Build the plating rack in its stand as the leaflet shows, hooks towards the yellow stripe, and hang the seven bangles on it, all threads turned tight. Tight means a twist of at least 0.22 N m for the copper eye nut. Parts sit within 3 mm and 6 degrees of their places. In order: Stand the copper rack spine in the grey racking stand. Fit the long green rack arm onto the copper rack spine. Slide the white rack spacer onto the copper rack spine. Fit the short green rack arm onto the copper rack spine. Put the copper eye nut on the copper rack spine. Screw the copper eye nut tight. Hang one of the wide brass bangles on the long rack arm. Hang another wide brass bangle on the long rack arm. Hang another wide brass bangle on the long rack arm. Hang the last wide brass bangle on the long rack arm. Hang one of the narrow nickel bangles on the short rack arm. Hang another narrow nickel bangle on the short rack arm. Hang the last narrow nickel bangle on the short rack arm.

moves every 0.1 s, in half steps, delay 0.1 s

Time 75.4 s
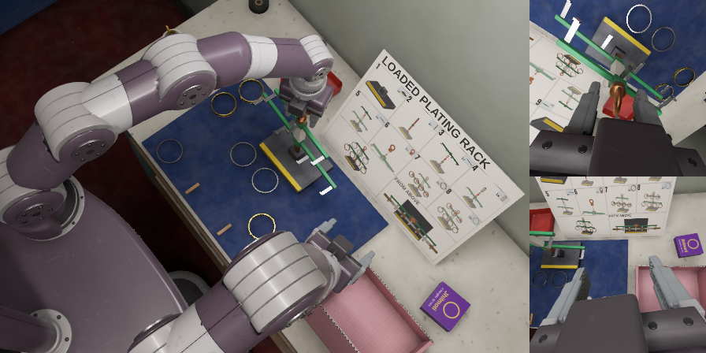C571 R541769313545573552575500434080e504659275 L522785382500600500411500546046e470689355

L499498498500492500500
L500498500500456500500
L498498501500420500500
L497500500500402500500
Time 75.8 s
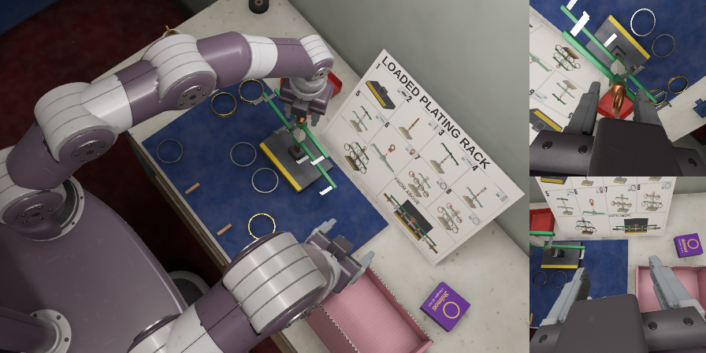C571 R541769313545573552575500434080e504659275 L522785383500600500403500526046e470689355

L496500498500398500500
L498498497502396499500
L499498498502396499500
L497498500500398500500
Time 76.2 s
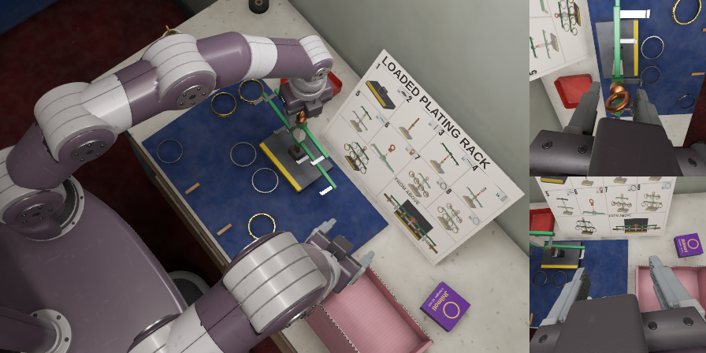C571 R541769313545573552575500434080e504659275 L522785382500600500413500452046e470689355

L497498500500398500500
L497498500499398498500
L497498500499398498500
L497498500500398500500
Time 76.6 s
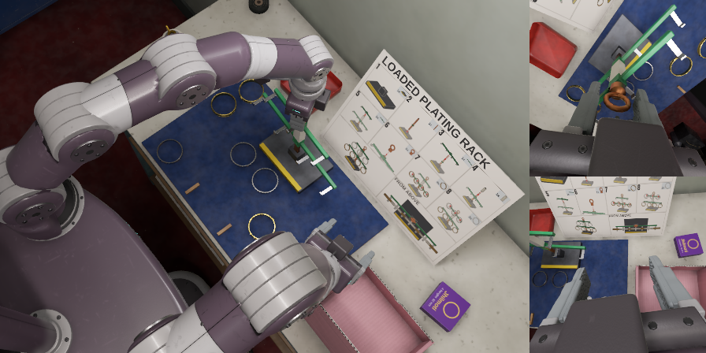C571 R541769313545573552575500434080e504659275 L522785383500600500470500404046e470689355

L499498498500398500500
L499498498500396500500
L497498500500404500500
L497498500500440500500
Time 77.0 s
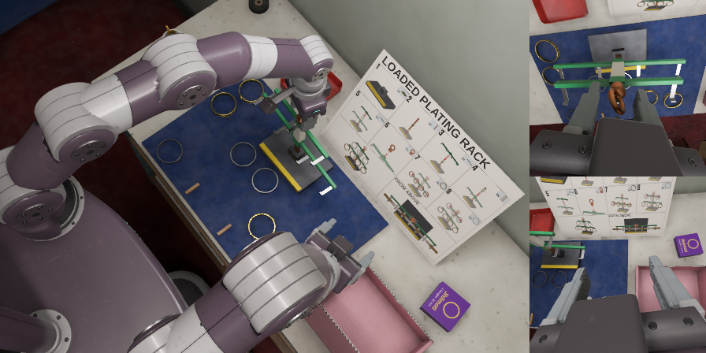C571 R541769313545573552575500434080e504659275 L522785382500600500545500411046e470689355

hold
hold
L499498498499500498460
L499498498499500498460
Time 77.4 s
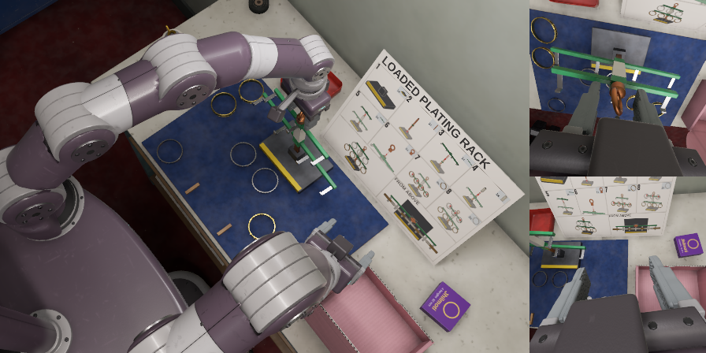C571 R541769313545573552575500434080e504659275 L522785383500600500560500420043e470689355

L497498500500500500472
L496502498
L496502498500508500500
L496502498500544500500
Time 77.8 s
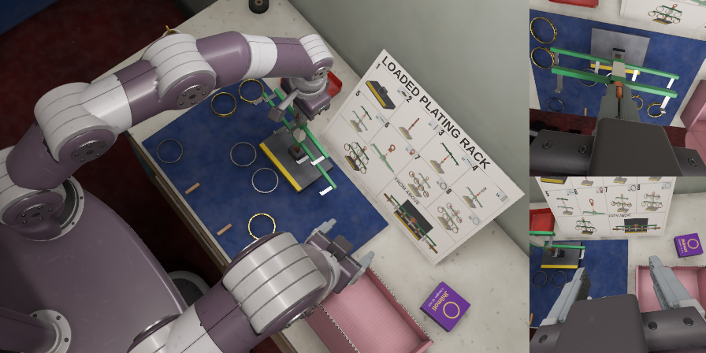C571 R541769313545573552575500434080e504659275 L522784383500600500560500420007e470689355

L497502500500582500500
L497502500501598502500
L497502500501602502500
L497502500501604502500
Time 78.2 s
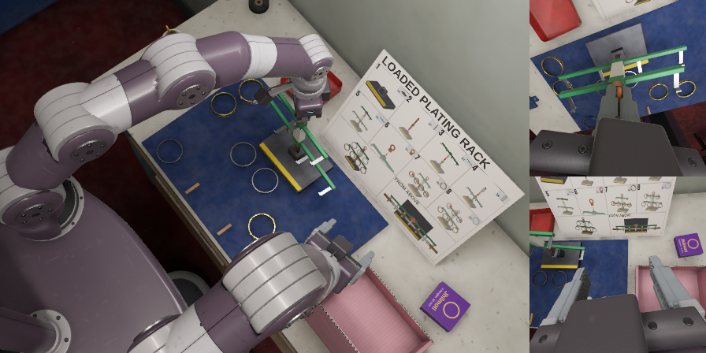C571 R541769313545573552575500434080e504659275 L522784382500600500506500400007e470689355

L497502500501604502500
L497502500500604500500
L497502500500604500500
L497502500503604500500
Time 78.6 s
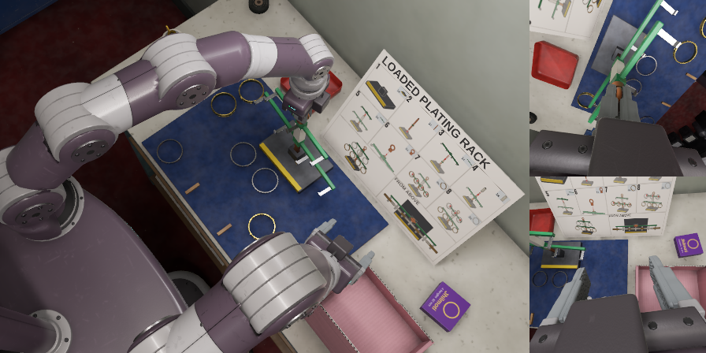C571 R541769313545573552575500434080e504659275 L522784382500600499435500424007e470689356

L497502500503604500500
L497502500503606500500
L496502501502606499500
L497502502502604499500
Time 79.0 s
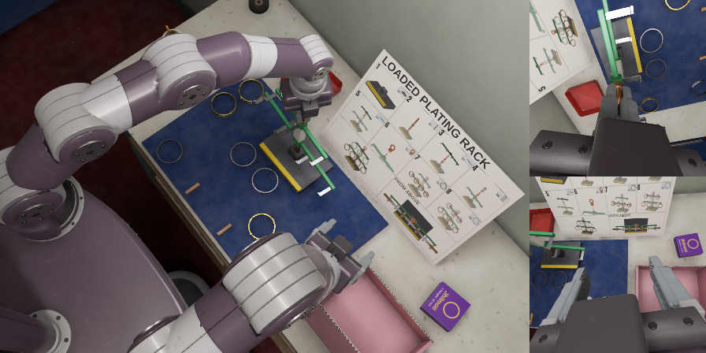C571 R541769313545573552575500434080e504659275 L522784382500600499400500491007e470689355

L498502501503604500500
L498502501503604500500
L498502501502596499500
L498502501502562499500
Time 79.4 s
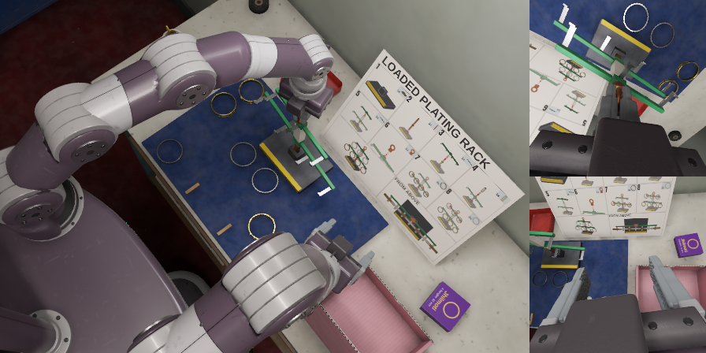C571 R541769313545573552575500434080e504659275 L522785382500600499421500562007e470689356

hold
hold
hold
L500502500502502499539
hold
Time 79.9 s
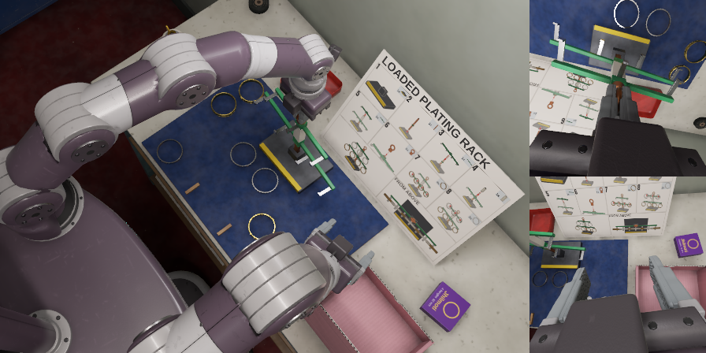C571 R541769313545573552575500434080e504659275 L522785382500600499434500575007e470689356

hold
hold
hold
hold
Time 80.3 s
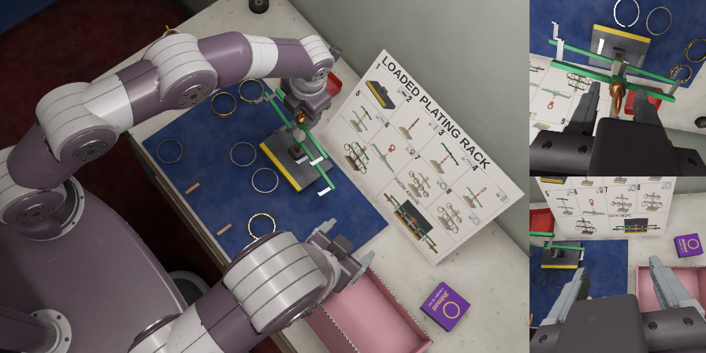C571 R541769313545573552575500434080e504659275 L522785383500600500434500575046e471689355

L496498498500474500500
L497498500500430500500
L497498500500400500500
L497498500500390500500
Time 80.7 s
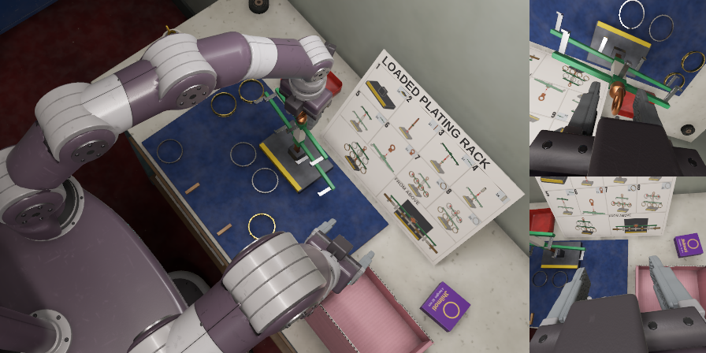C571 R541769313545573552575500434080e504659275 L522785382500600500418500558046e470689355

L497498500500388500500
L499498498500388500500
L499498498500390500500
L497498500500390500500
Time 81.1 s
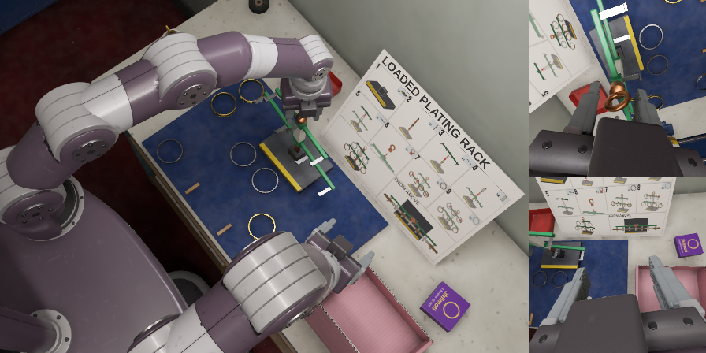C571 R541769313545573552575500434080e504659275 L522785382500600500402500479046e471689355

L497498500500388500500
L497498500502388499500
L499498498500390500500
L499498498499390498500
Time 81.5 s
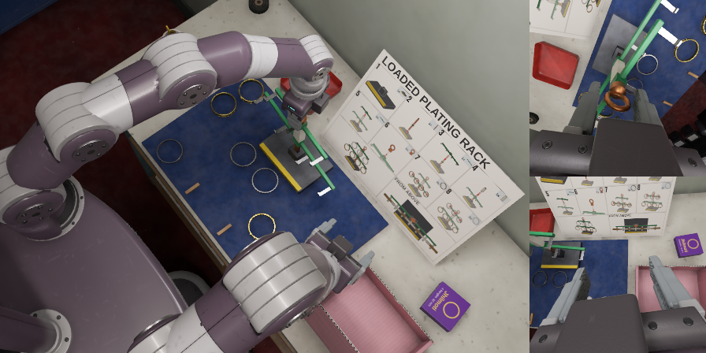C571 R541769313545573552575500434080e504659275 L522785383500600500450500413046e470689355

L497498500500388500500
L496498498500388500500
L497498500500388500500
L497500500500390500500
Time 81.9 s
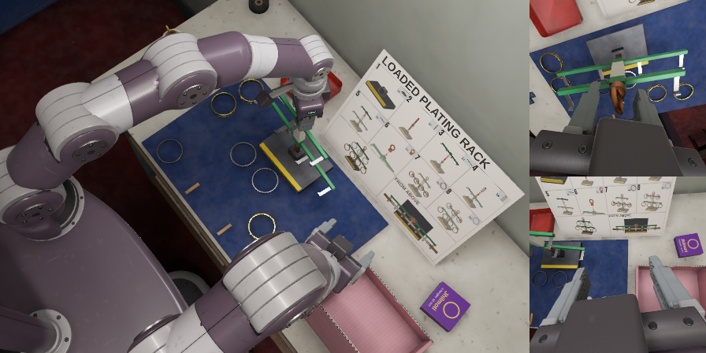C571 R541769313545573552575500434080e504659275 L522785382500600500530500405046e471689355

L497500500499390498500
L499498498500388497500
L499496498500388500500
L499498498500390500500
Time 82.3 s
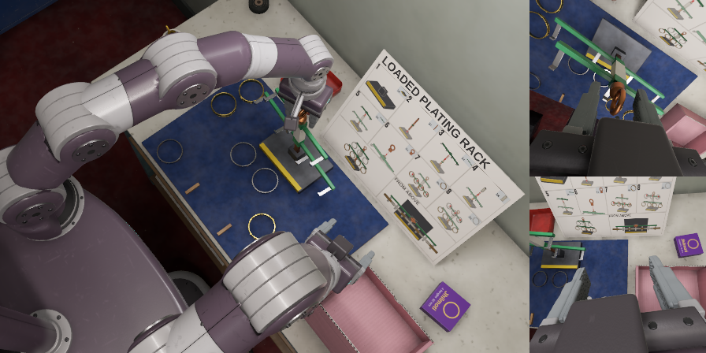C571 R541769313545573552575500434080e504659275 L522785383500600500591500458046e470689356

L497498500500390500500
L496498498500388500500
L497498500502388499500
L499498498502388499500
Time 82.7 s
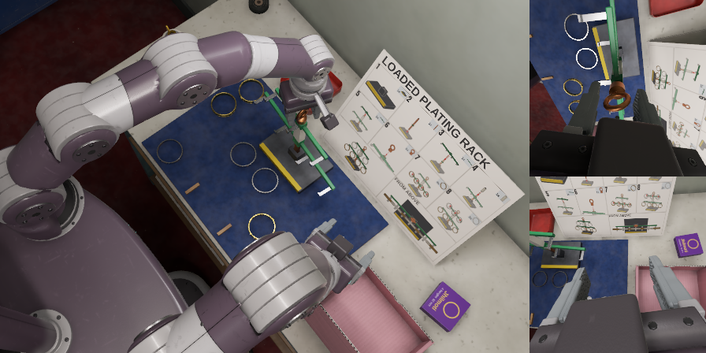C571 R541769313545573552575500434080e504659275 L522785382500600500592501539046e471689356

L499498498499390498500
L497498500499390498500
L497498500500388500500
L497498500500388500500
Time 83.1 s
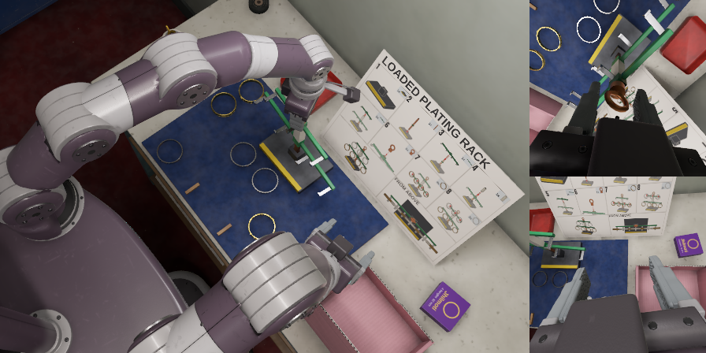C571 R541769313545573552575500434080e504659275 L522785382500600500534500594046e471689356

L499498498502414499500
L499498498502458499500
hold
hold
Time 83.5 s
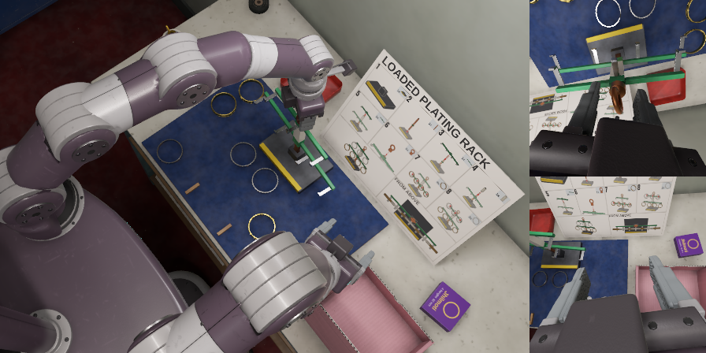C571 R541769313545573552575500434080e504659275 L522785382500600500474500597046e471689355

L497498500500500500460
L497498500500500500460
L497498500500500500466
hold
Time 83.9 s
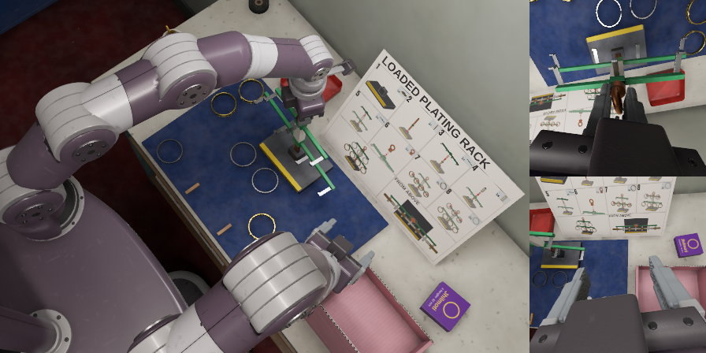C571 R541769313545573552575500434080e504659275 L522785383500600500474500596007e470689355

hold
hold
L497500500500526500500
L497500500500570500500
L497502500500600500500
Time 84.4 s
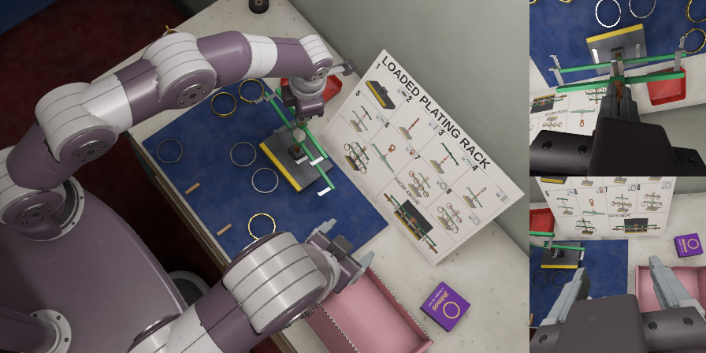C571 R541769313545573552575500434080e504659275 L522785382500600500481500598007e470689355

L497500500501610502500
L497500500501612502500
L497502500501612502500
L497502500501612502500
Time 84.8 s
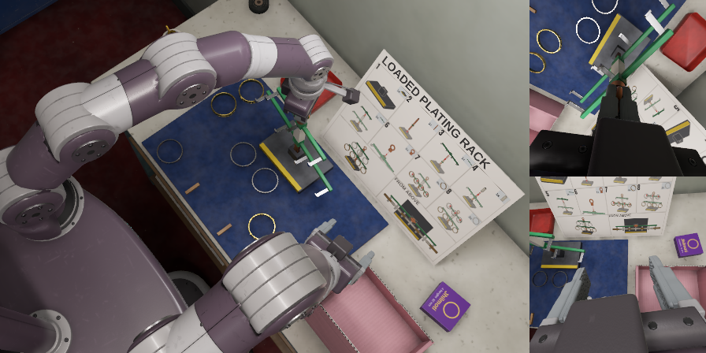C571 R541769313545573552575500434080e504659275 L522785382500600500555500583007e470689356

L497502500501612502500
L497502500500612500500
L498500501502612499500
L498500501503612500500
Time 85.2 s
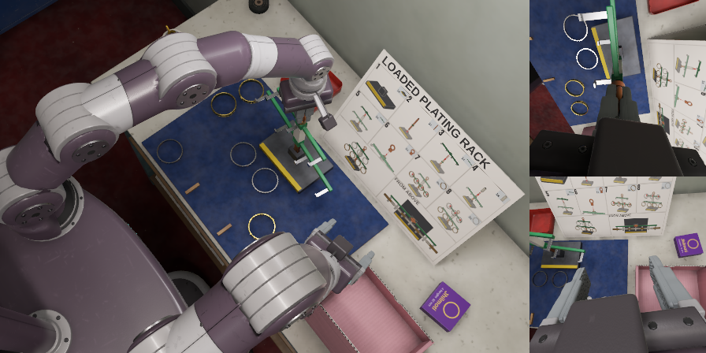C571 R541769313545573552575500434080e504659275 L522785382500600499599500515007e471689356

L498502501503612500500
L498502501502612499500
L498502501502612499500
L500502500502612499500
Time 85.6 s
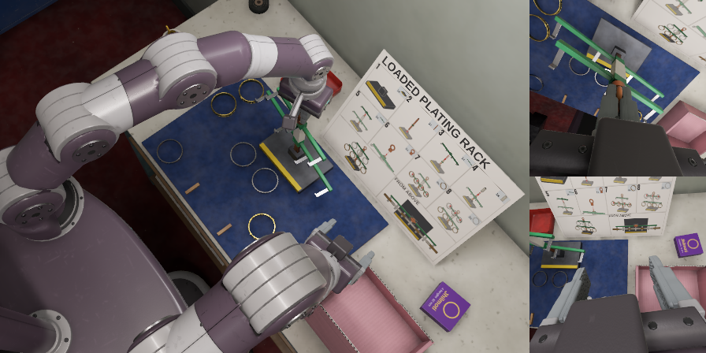C571 R541769313545573552575500434080e504659275 L522785382500600499577500437007e471689356

L500500500502612499500
L500500500502612499500
L500500500502610499500
L499502498502610499500
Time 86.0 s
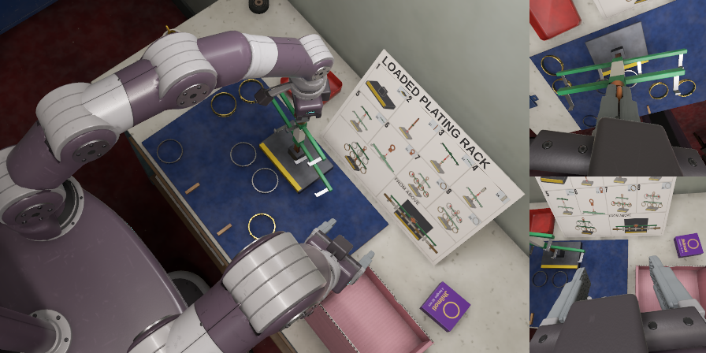C571 R541769313545573552576500434080e504659275 L522785382500600499505499400007e471689356

L499502498502612499500
L500502500500612500500
L500500500500612500500
L499500498499612498500
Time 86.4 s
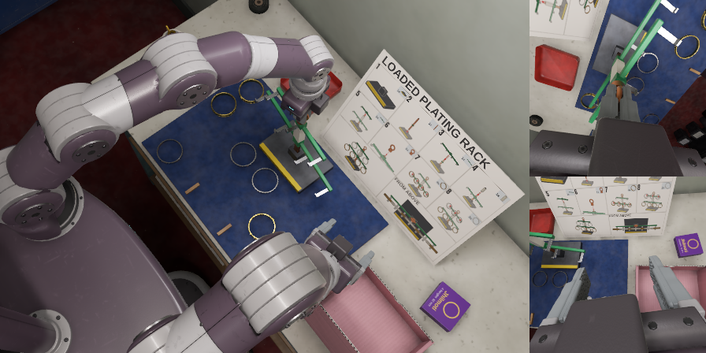C571 R541769313545573552575500434080e504659275 L522785382499600500430500429007e471689356

L497502500499612498500
L499502498500612500500
L499502498500612500500
L499502498500612500500
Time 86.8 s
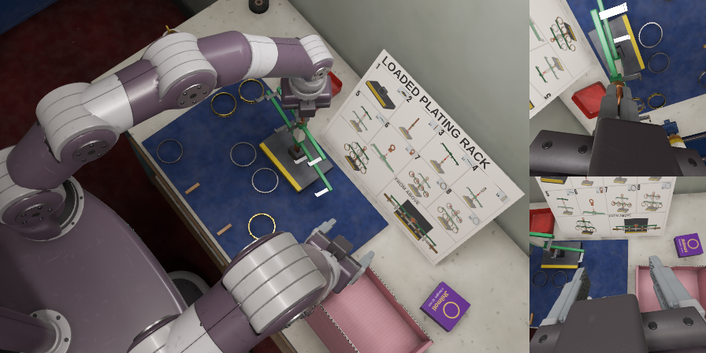C571 R541769313545573552575500434080e504659275 L522785382500600500400500504007e471689356

L497500500500612500500
L497500500500586500500
L497500500500542500500
hold
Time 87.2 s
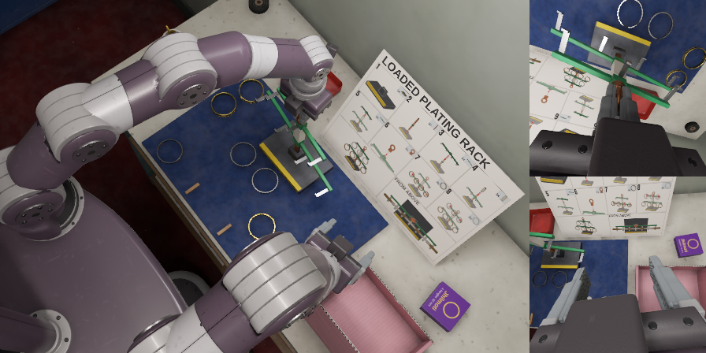C571 R541769313545573552575500434080e504659275 L522785382500600500431500572007e471689355

hold
L497500500500500500539
hold
hold
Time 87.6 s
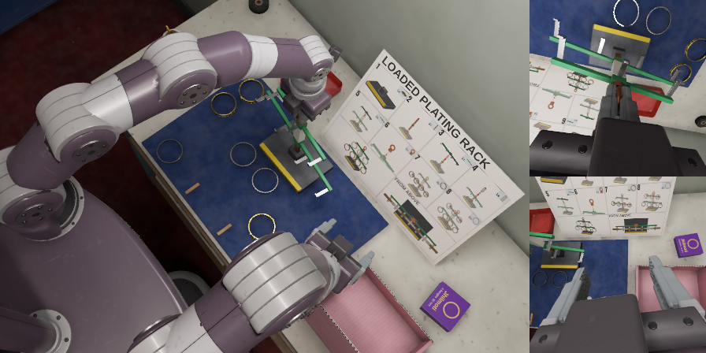C571 R541769313545573552575500434080e504659275 L522785382500600500435500576009e471689355

hold
L499498498500492500500
L499498498500452500500
L497498500500412500500
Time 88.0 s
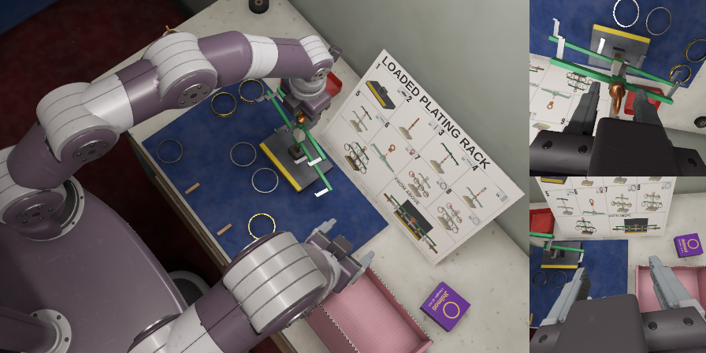C571 R541769313545573552575500434080e504659275 L522785382500600500433500574046e471689356

L497498500500392500500
L497498500500388500500
L499498498500388500500
L499498498502390499500e497506500
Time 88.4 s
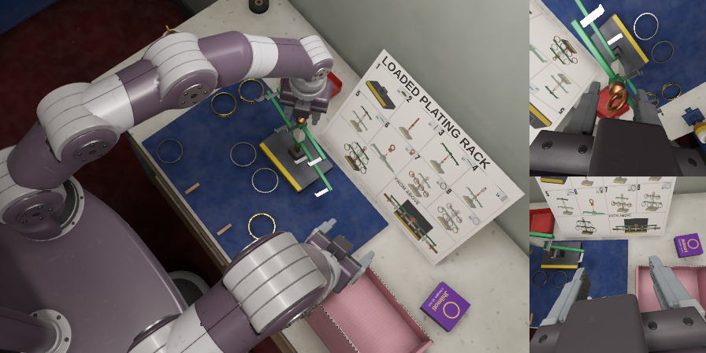C571 R541769313545573552575500434080e504659275 L522785382500600500401500510046e471689356

Re500502500 L499498498502390499500
L497498500500388500500
L497498500499388498500
L497500500499388498500
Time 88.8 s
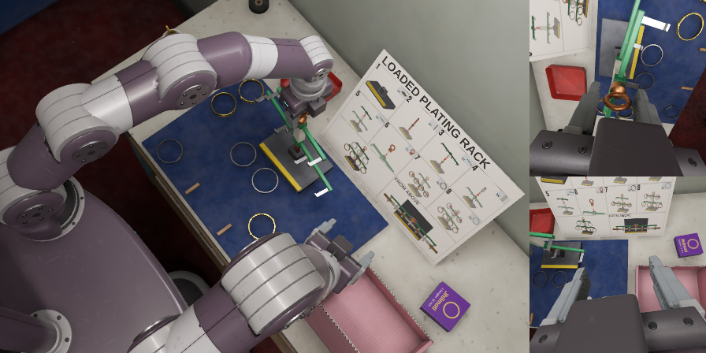C571 R541769313545573552575500434080e504659275 L522785382500600500425500433046e471689355

L497498500500390500500
L496498498500390500500
L498498497500388500500
L499498498500388500500
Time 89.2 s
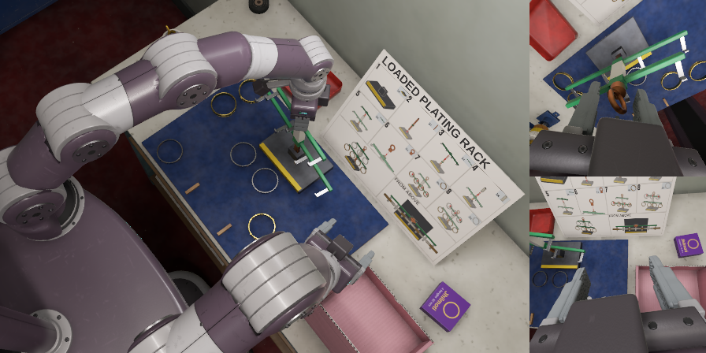C571 R541769313545573552575500434080e504659275 L522785383500600500499500400046e470689355

L497498500499390498500
L497498500499390498500
L497498500500388500500
L497500500500388500500
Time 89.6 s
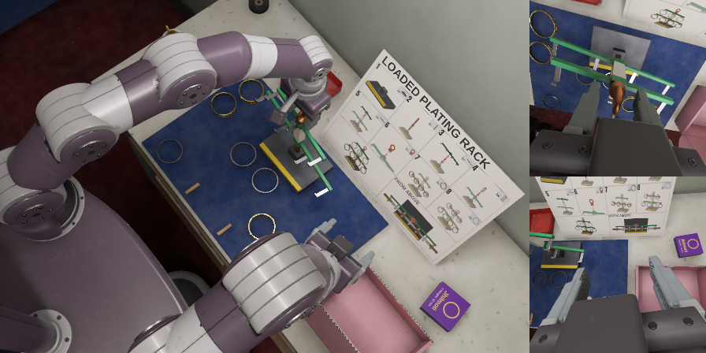C571 R541769313545573552575500434080e504659275 L522785382500600500573500432046e470689355

L499498498499388498500
L499498498499388498500
L497498500500390500500
L497498500500390500500
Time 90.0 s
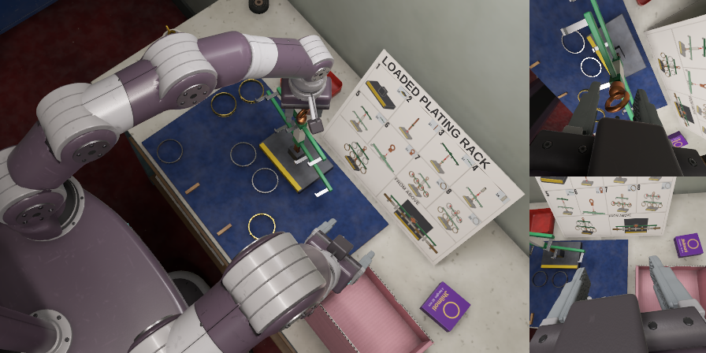C571 R541769313545573552575500434080e504659275 L522785382500600500600500509046e471689356

L499498498502388499500
L499498498502388499500
L497498500500390500500
L497498500500390500500
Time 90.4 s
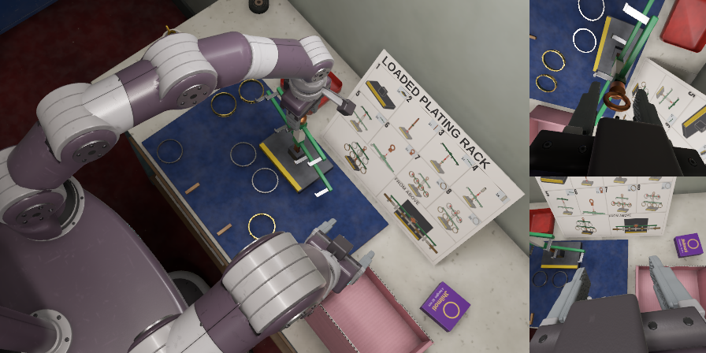C571 R541769313545573552575500434080e504659275 L522785382500600500561500580046e471689355

L497498500500388500500
L499498498502396499500
L499498498502434499500
hold
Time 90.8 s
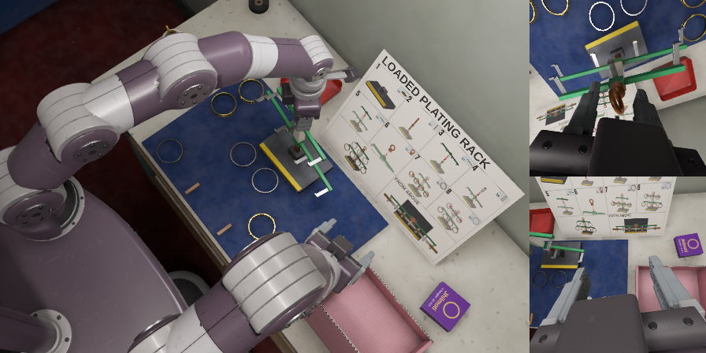C571 R541769313545573552575500434080e504659275 L522785383500600500484500599046e471689356

L497498500
L497498500500500500460
L497498500500500500460
L497498500500500500460
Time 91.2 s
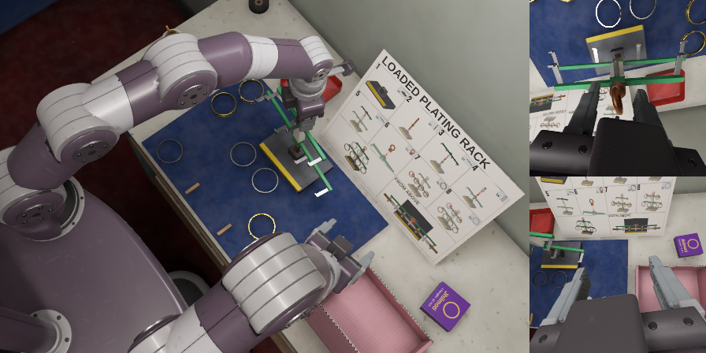C571 R541769313545573552575500434080e504659275 L522785382500600500474500596040e471689355

hold
L497500500500508500500
L497500500500548500500
L497500500500588500500
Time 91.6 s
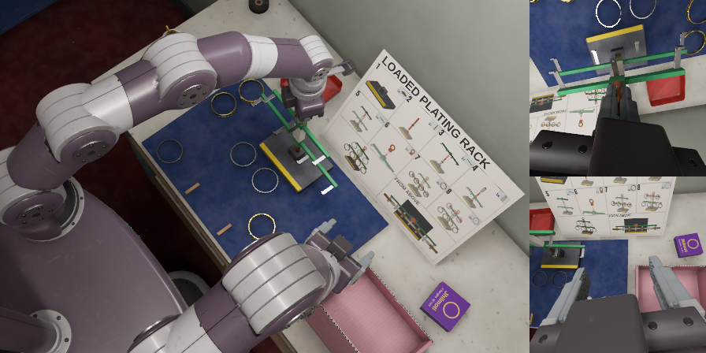C571 R541769313545573552575500434080e504659275 L522785382500600500476500597007e471689355

L497500500500608500500
L497500500500612500500
L497500500501612502500
L497500500501612502500
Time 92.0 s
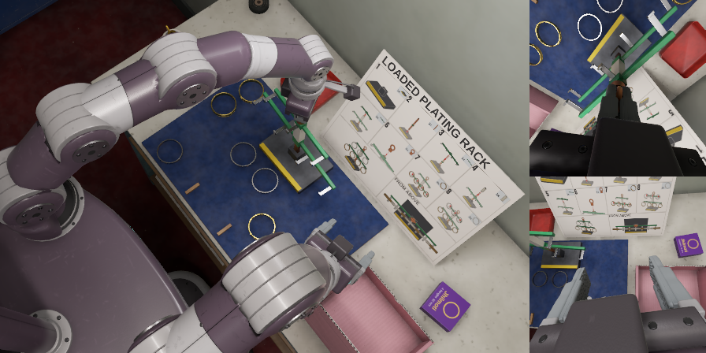C571 R541769313545573552575500434080e504659275 L522785382500600500547500588007e471689356

L497500500501612502500
L497500500500610500500
L497500500500610500500
L497500500502612499500
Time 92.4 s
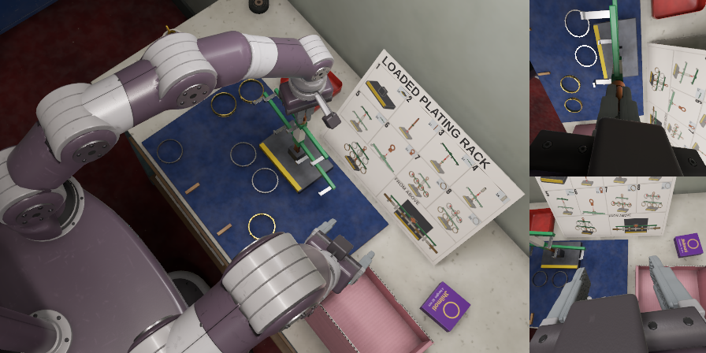C571 R541769313545573552575500434080e504659275 L522785382500600499597500525007e471689356

L497500500503612500500
L500500500503612500500
L500500500500612500500
L498500501500612500500
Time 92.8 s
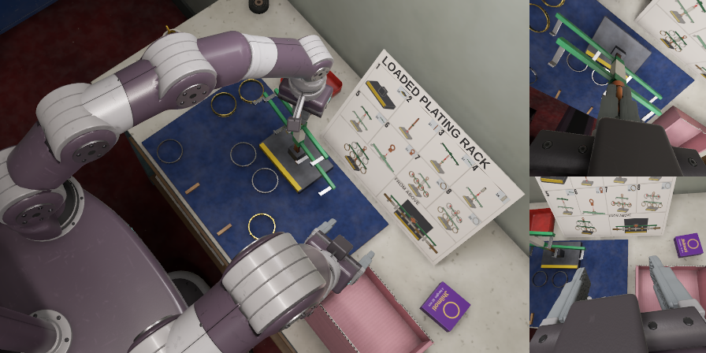C571 R541769313545573552575500434080e504659275 L522785382500600500584500445007e471689356

L498500501502612499500
L499500498502612499500
L499500498502610499500
L500500500502610499500
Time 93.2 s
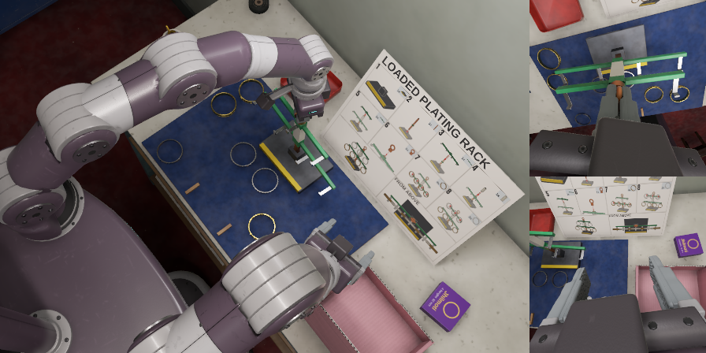C571 R541769313545573552575500434080e504659275 L522785382500600500515500401007e471689356

L500500500500612500500
L500500500500612500500
L499500498502612499500
L497500500500612497500
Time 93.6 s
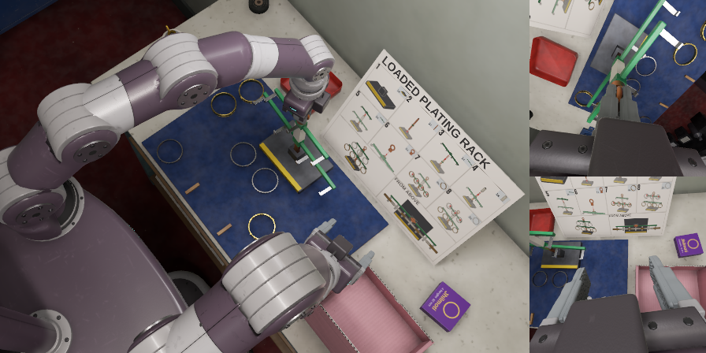C571 R541769313545573552575500434080e504659275 L522785382499600500438499422007e471689356

L497500500500612500500
L499500498500612500500
L499500498500612500500
L499500498500612500500
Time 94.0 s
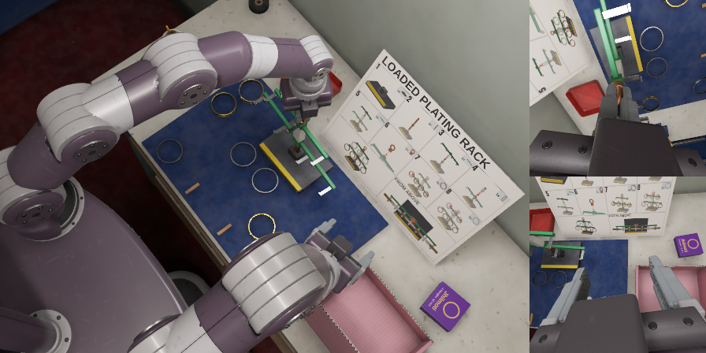C571 R541769313545573552575500434080e504659275 L522785382500600500400500494007e471689356

L497500500500612500500
L497500500500604500500
L497500500500564500500
L497500500500524500500
